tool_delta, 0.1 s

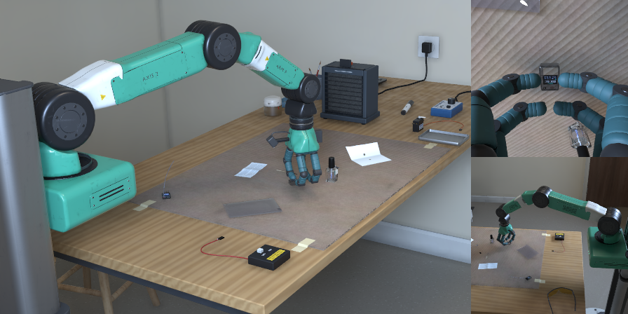R 138 725 1857, 0 100 0, -30 0 95, 17, tips 18 -16 131, 18 17 130, -18 12 128, -18 -12 128. Camera 752, -1 33 94, 100 4 0

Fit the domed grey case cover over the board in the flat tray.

R500501496500500501485t500503498i500495498m500500500r500500500
